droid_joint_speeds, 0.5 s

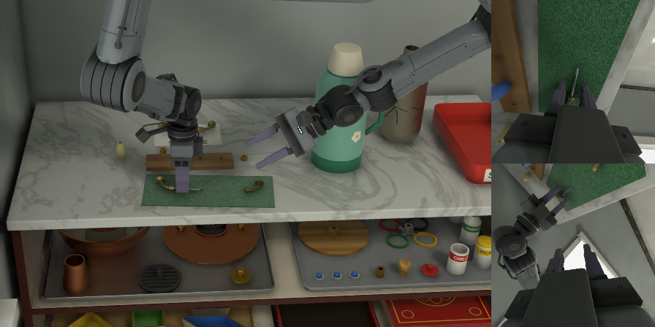R joints 26 36 -106 102 -4 -3 136, 117 60 158, -12 85 -52, -42 -51 -75, 40. L joints -29 13 -13 95 -11 -64 -61, 198 223 25, -1 0 -100, -100 -5 1, 30. Torso joints 703. Base. Camera -1371 81 1043, 85 0 -52, 2 -100 3

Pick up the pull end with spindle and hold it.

[0.00, 0.00, 0.00, 0.00, 0.00, 0.00, 0.00, 0.57, 0.03, 0.00, -0.01, -0.06, 0.01, 0.04, 0.00, 1.00, 0.000, 0.000, 0.000, 0.000]
